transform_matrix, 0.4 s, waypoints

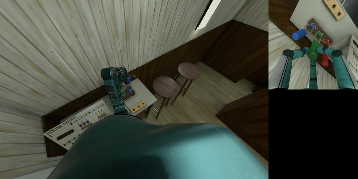R 517 -116 1140, 25 -6 -97, -40 90 -16, 26, tips 0 -21 152, 18 10 152, -19 11 152. Base. Camera 92 -29 1708, 47 -22 -85, -41 -91 0
matrix: -0.879 -0.404 0.254 0.517 -0.430 0.901 -0.059 -0.116 -0.205 -0.161 -0.966 1.140; gripper: 0.026; thumb: 0.000 -0.021 0.152; index: 0.018 0.010 0.152; middle: -0.019 0.011 0.152
base: 0.000 0.000 0.000

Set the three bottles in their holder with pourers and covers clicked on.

matrix: -0.861 -0.449 0.238 0.546 -0.472 0.881 -0.044 -0.101 -0.190 -0.150 -0.970 1.155; gripper: 0.011; thumb: 0.000 -0.005 0.145; index: -0.002 -0.001 0.141; middle: 0.000 0.000 0.141
